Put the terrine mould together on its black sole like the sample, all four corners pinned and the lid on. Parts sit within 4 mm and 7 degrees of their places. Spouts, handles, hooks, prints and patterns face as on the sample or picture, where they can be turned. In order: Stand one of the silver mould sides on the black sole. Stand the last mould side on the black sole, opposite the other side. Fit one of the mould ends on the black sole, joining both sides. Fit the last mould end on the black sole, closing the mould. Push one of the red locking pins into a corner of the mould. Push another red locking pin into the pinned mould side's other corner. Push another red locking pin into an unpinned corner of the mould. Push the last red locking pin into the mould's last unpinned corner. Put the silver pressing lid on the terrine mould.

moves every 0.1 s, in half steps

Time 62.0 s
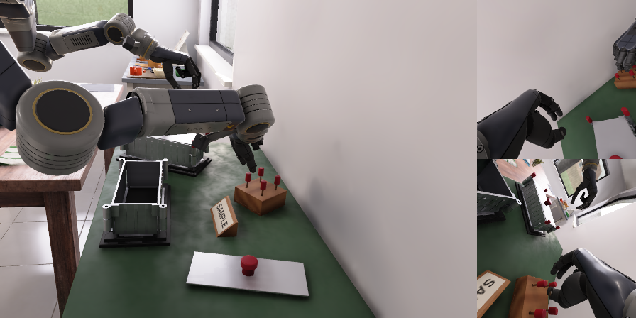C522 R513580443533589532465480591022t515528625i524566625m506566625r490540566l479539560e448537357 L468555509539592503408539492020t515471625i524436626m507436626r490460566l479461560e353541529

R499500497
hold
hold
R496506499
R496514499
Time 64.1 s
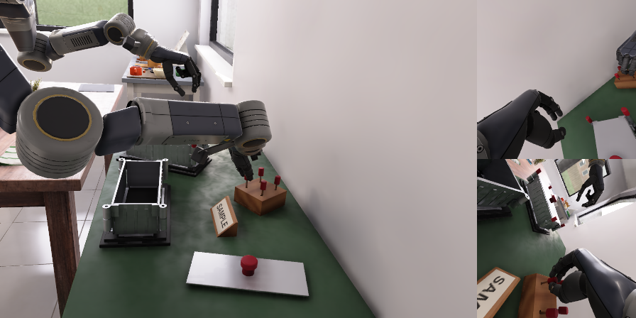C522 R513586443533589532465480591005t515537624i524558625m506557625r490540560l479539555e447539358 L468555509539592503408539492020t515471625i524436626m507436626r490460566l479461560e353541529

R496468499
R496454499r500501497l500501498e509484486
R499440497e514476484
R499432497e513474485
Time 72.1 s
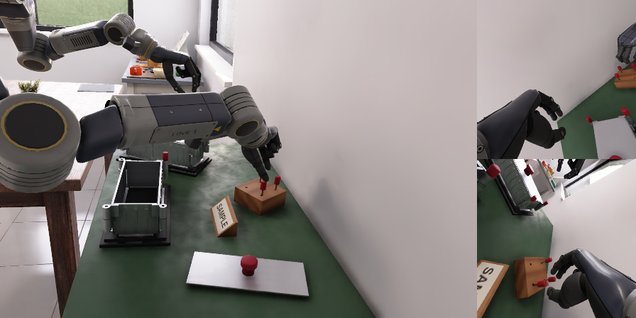C522 R521580434542589519498480598023t515528624i524566625m506565625r490540566l478539559e444540349 L468555509539592503408539492020t515471625i524436626m507436626r490460566l479461560e353541529

R498506499
R498514499
R496524499
R496528499t500504500i500497500m500496500
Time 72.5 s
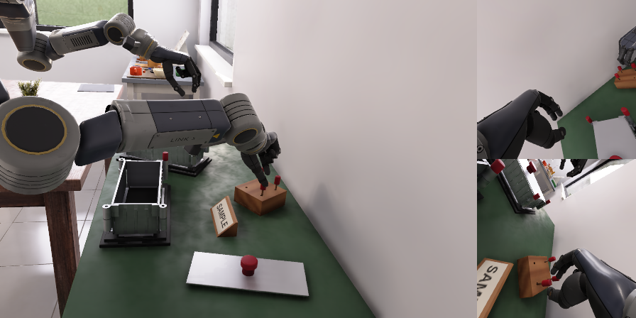C522 R521584434542589519498480598023t515528624i524566625m506565625r490540566l478539559e443541350 L468555509539592503408539492020t515471625i524436626m507436626r490460566l479461560e353541529

R497522501501500498500t500505500i500496500m500495500
R498514499t500505500m500495500
Rt500505500i500496500m500495500
Rt500504500i500496500m500495500
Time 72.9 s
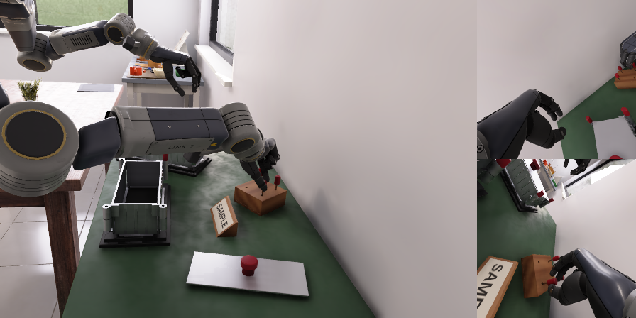C522 R521587434543588519498480598011t515534625i524561625m506559626r490540566l478539559e442542351 L468555509539592503408539492020t515471625i524436626m507436626r490460566l479461560e353541529

Rt500504500i500496500m500495500
Rt500500499i500496501m500500499
R498500499t500500499i500496500
Ri500495500
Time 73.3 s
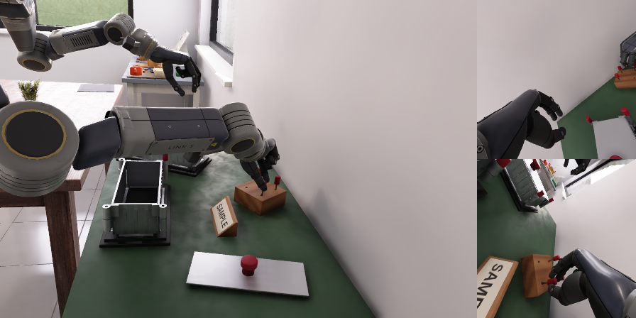C522 R521587434543588519498480598009t515533624i524556626m507559625r490540566l478539559e442542351 L468555509539592503408539492020t515471625i524436626m507436626r490460566l479461560e353541529

Ri500495500
Rt501505499i499497499m500497499r500500499
Rt501510498i498496498m499495499r500500497l501501498
Rt501508498i499499498m500497499
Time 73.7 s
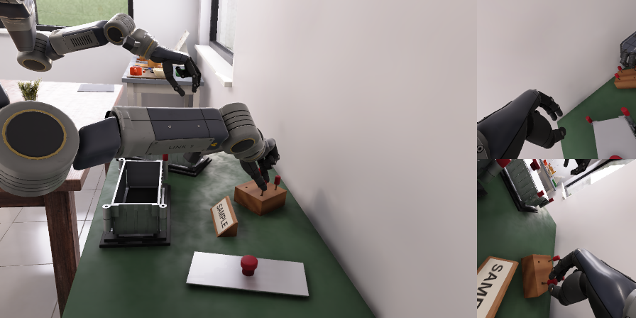C522 R521587434543588519498480598006t515535624i524554625m506558625r490540565l479539558e442542351 L468555509539592503408539492020t515471625i524436626m507436626r490460566l479461560e353541529

R499492497t501508498i499497499m500497499r500500497l501501497
R497482497i499497499r500500497
R496466499r500500497l500500498
R498454499i499496498m499496498r500500497l500500498
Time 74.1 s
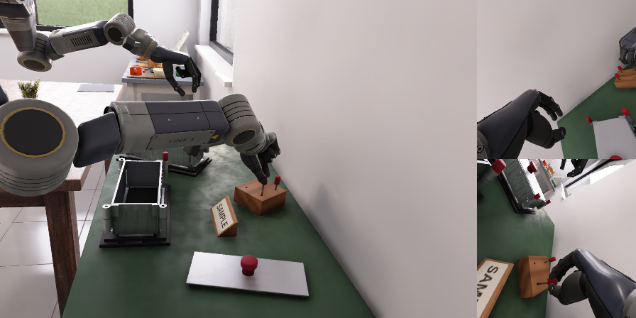C522 R521582434543588519498480598006t515535624i523555625m507558625r490540561l479540555e443542350 L468555509539592503408539492020t515471625i524436626m507436626r490460566l479461560e353541529

R498440499e517474487
R498432499r500501497l500501498e520470485
R499442497
R498460499
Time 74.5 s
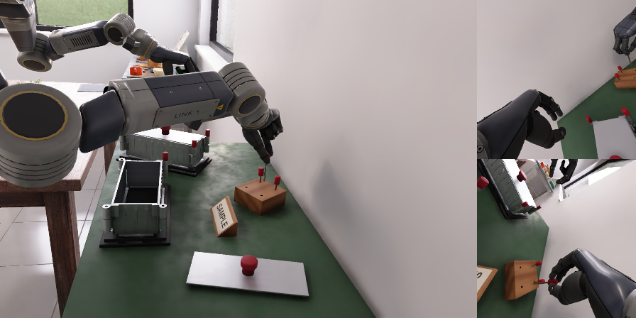C522 R521570434543589519498480598006t515535624i523554625m506558625r490541558l478541553e446536347 L468555509539592503408539492020t515471625i524436626m507436626r490460566l479461560e353541529

R498478499t500507498r500501498l500501498
hold
hold
R490496492i500497499r500501499
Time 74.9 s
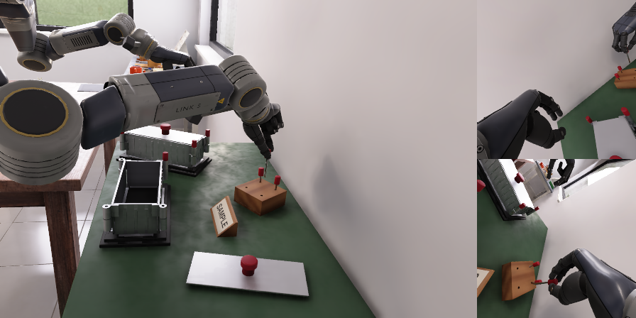C522 R521568434543588519498480598006t515535624i523554625m506558625r490541557l478542551e446535347 L468555509539592503408539492020t515471625i524436626m507436626r490460566l479461560e353541529

R479492487498502499500
R465484473
R449478464497500501500
R434472451496502501500t500508497i499497499r500501499e463506446
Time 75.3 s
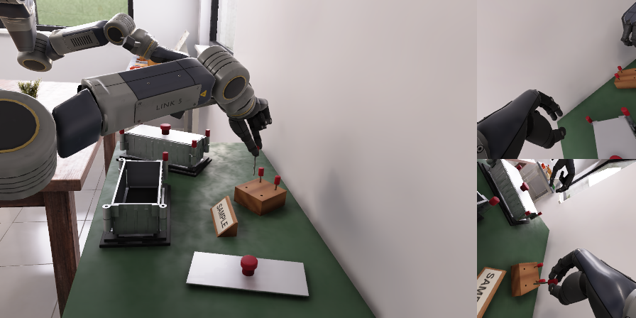C522 R514565429543589517499481598006t515535624i524554625m506558625r490542556l478542551e442537340 L468555509539592503408539492020t515471625i524436626m507436626r490460566l479461560e353541529

R422470442496502501500t500510497m500495498e454506441
R417470441495502503500t500511497i499496499e447510444
R417474441m500494498e443512449
R417478441495502503500i499495499
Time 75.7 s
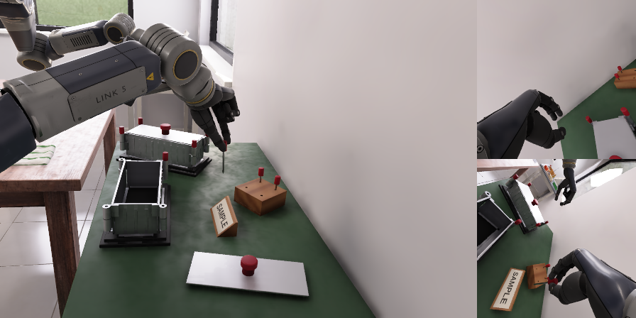C522 R495558415543589513501485599005t515536624i524554625m506558625r490543556l478542551e430540328 L468555509539592503408539492020t515471625i524436626m507436626r490460566l479461560e353541529

R417484441
R417494441496502501500
R422504442496502501500
R434518453495500503500e425516479
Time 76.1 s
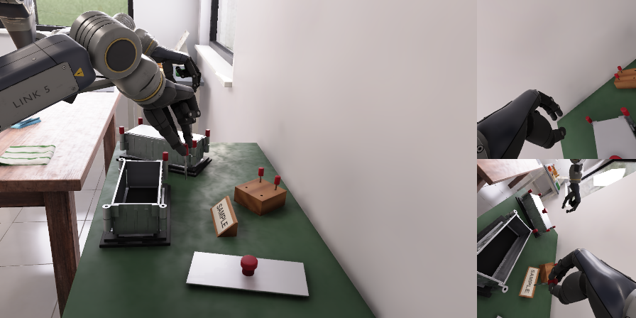C522 R480557403543590510503487599005t515536624i524553625m506558625r490543556l478542551e413545320 L468555509539592503408539492020t515471625i524436626m507436626r490460566l479461560e353541529

R447532463495500503500e432514488
R466536476
R482532485497500501500
R492522493t500509497i499497499
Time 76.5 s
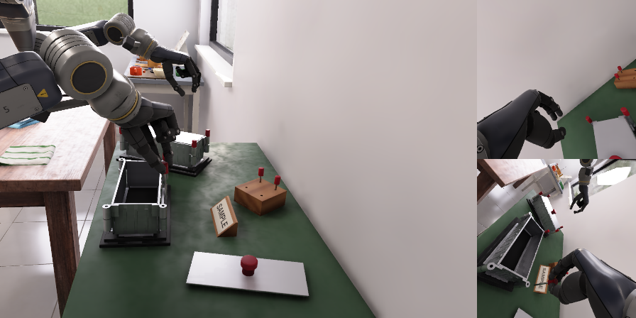C522 R472564398543590508503490599005t515536624i524553625m506558625r490543556l478542551e400548319 L468555509539592503408539492020t515471625i524436626m507436626r490460566l479461560e353541529

R496514499t500507498i499498499m500495498
R498506499
hold
hold
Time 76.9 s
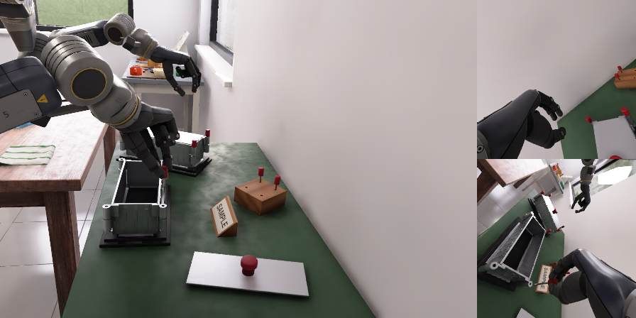C522 R472566397542590508503490599005t515535624i524554625m506558625r490543556l478542551e399549319 L468555509539592503408539492020t515471625i524436626m507436626r490460566l479461560e353541529

R498502499501500503500
R498504499503500503500
R499506497504500506500
R497508497504500508500
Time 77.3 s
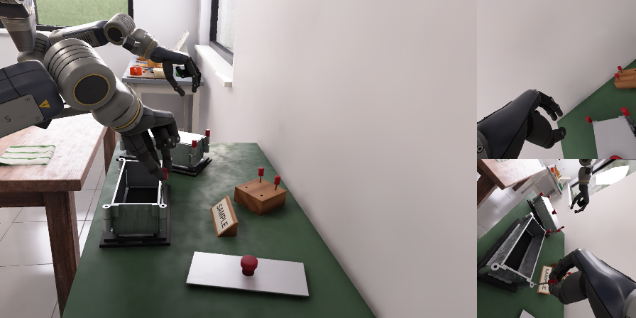C522 R472567397539592510503488599005t515535624i524554625m506558625r490543556l478542551e399549320 L468555509539592503408539492020t515471625i524436626m507436626r490460566l479461560e353541529

R499510497503500505500
R498512499501500503500
R498516499
R498522499
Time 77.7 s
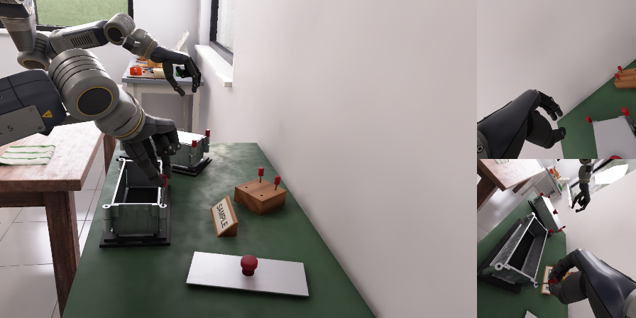C522 R472571397537592511504487599005t515535624i524554625m506558625r490543556l478542551e398550320 L468555509539592503408539492020t515471625i524436626m507436626r490460566l479461560e353541529

R498528499
R496534499
R496534499
R499532497
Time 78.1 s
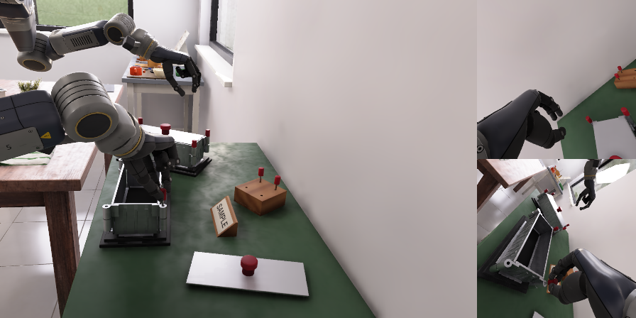C522 R471578397537592511504487599005t515535624i524554625m506558625r490543556l478542551e394552322 L468555509539592503408539492020t515471625i524436626m507436626r490460566l479461560e353541529

R498524499
R498514499
R498506499
hold
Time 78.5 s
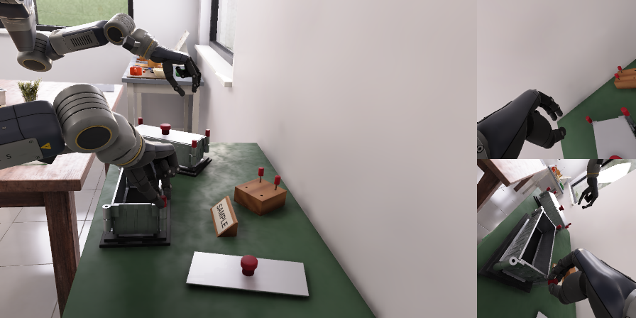C522 R471581397537592510504487599005t515535624i524554625m506558625r490543556l478542551e393553323 L468555509539592503408539492020t515471625i524436626m507436626r490460566l479461560e353541529

hold
Rt500504499i500499500m500497499
R498502499t501500500i501500500m500499500
R498500499t500498500i500502500m500502500
R498498499t500497500i500503500m500503500
R498494499t500496500i500504500m500504500
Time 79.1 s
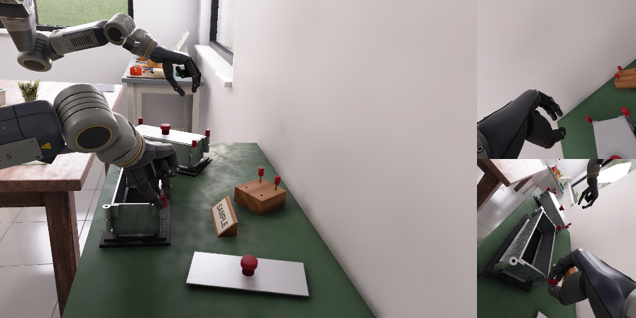C522 R471581397537592510504487599010t515533624i524556625m506560625r490543556l478542551e393553323 L468555509539592503408539492020t515471625i524436626m507436626r490460566l479461560e353541529

R500486500t500501500i499500500m500500499
R501468503t500496500i500509500m500505500r500498504l501498503
R506454508t500498500i500507500m500503500r500499504l500499503
R517446518503500499500t500496500i500508500m500504501r500498507l501498505
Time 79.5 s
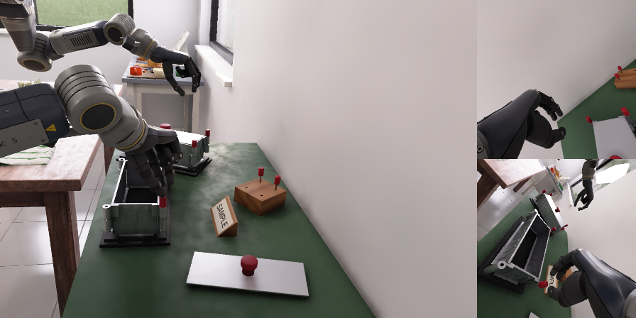C522 R473573398537592511504487599019t514530624i524563625m506564625r490541559l478541554e397551322 L468555509539592503408539492020t515471625i524436626m507436626r490460566l479461560e353541529

R531442534l500499503
R544448551503498499500r500500504
R555460563503498497500r500500502l500500502e601472515
R563474571r500500502e597470524
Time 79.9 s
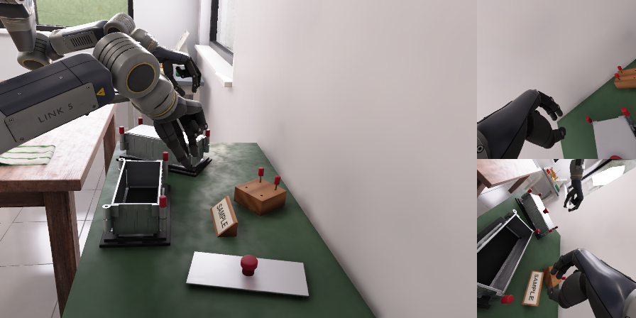C522 R483563410538592513502485599022t515528624i524566625m506565626r490541564l478539557e415547324 L468555509539592503408539492020t515471625i524436626m507436626r490460566l479461560e353541529

R566484575503500497500e593472537
R566494575504498495500r500500502l500500502
R566502575
R568508575
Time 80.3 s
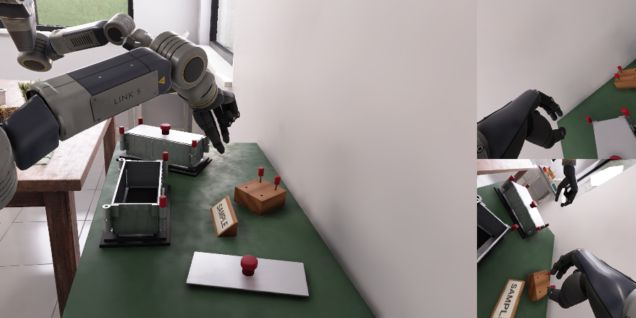C522 R496562425539591514501484599022t514528624i524566625m506565626r490541566l478539559e434541333 L468555509539592503408539492020t515471625i524436626m507436626r490460566l479461560e353541529

R568514573504500495500l501500500
R567524571504498495500
R562534567e546482566
R558542561502498494500e535486565
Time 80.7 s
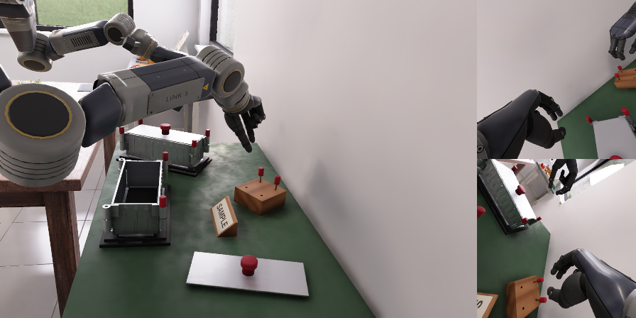C522 R511567442540590516500482598022t514528624i524566625m506565626r490541566l479540559e446537348 L468555509539592503408539492020t515471625i524436626m507436626r490460566l479461560e353541529

R550550553e523494565
R538552538503500497500e511502554
R524550523
R512538508
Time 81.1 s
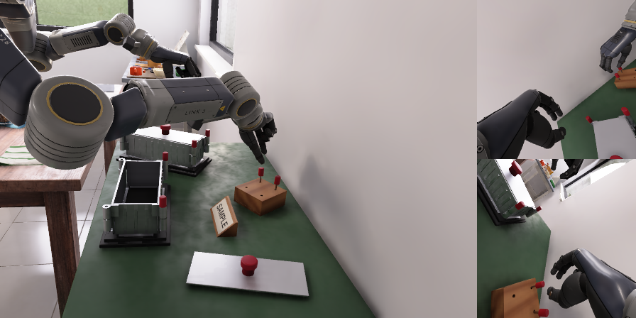C522 R520578452541589518499481598022t515528624i524566625m506565626r490541566l479540559e449536360 L468555509539592503408539492020t515471625i524436626m507436626r490460566l479461560e353541529

R504522501501500496500
R501510498
hold
hold
hold
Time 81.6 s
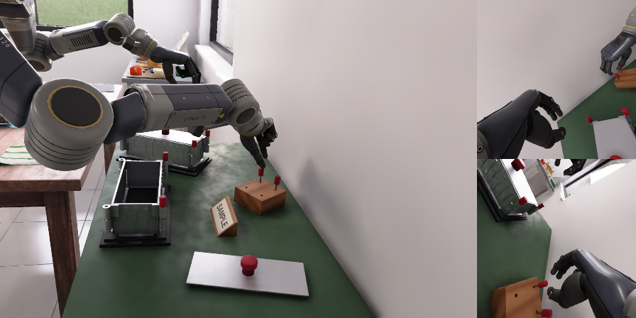C522 R521580452542589519499480598022t515528624i524566625m506565626r490541566l479540559e449537361 L468555509539592503408539492020t515471625i524436626m507436626r490460566l479461560e353541529

R499506497
R499514497
R499522497
R499526496t500504500i500496500m500495500
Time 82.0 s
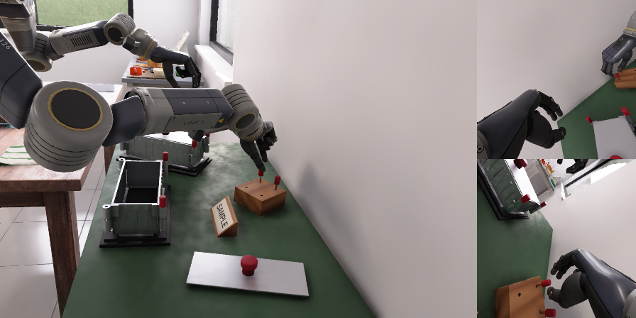C522 R521584452542589519499480598022t515528624i524566625m506565626r490541566l479540559e448539362 L468555509539592503408539492020t515471625i524436626m507436626r490460566l479461560e353541529

R499522497t500505500i500495500m500494500
R496514499t500505500i500495500m500494500
Rt500505500i500494500m500494500
Rt500505500i500495500m500494500
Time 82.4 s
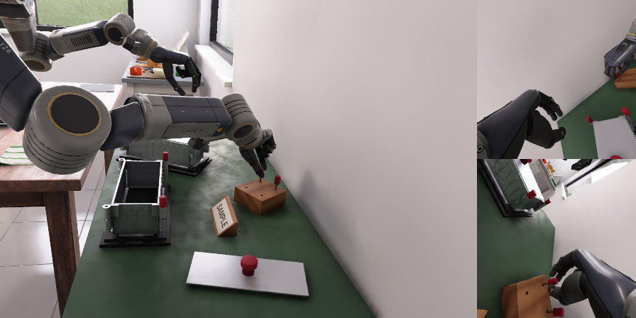C522 R521587452542589518499480598012t515533624i524561626m506559626r490541566l479540559e447540363 L468555509539592503408539492020t515471625i524436626m507436626r490460566l479461560e353541529

R499498497t501500500i500494500m500494500
Rt500499500i500494500m500500499
hold
Rt500509498i499499499m500496498r500500499
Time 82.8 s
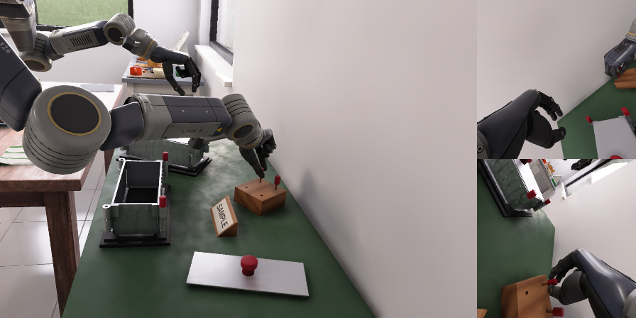C522 R521587452542589518499480598008t515532625i524554626m506557626r490541566l479540559e447540363 L468555509539592503408539492020t515471625i524436626m507436626r490460566l479461560e353541529

Rt501514496i499498498m500493498r500500497l500500498
Rt502512496i499499498
Ri499496498r500500497l500500497
R498496499t501510497r500500497
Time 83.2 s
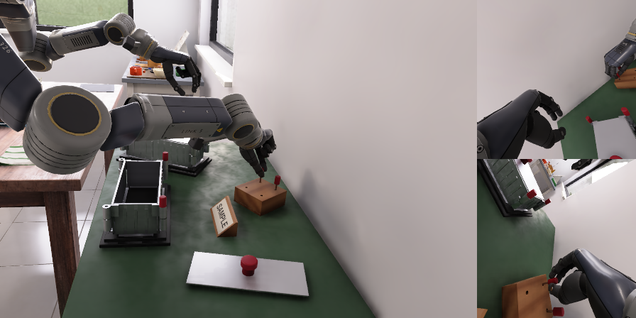C522 R521587452542589518499480598005t515535624i524556625m506556626r491541563l479540557e447540363 L468555509539592503408539492020t515471625i524436626m507436626r490460566l479461560e353541529

R498490499l501501498
R496482499r499500497l501501498
R497468497
R499454497m500494497r500500497l500500498
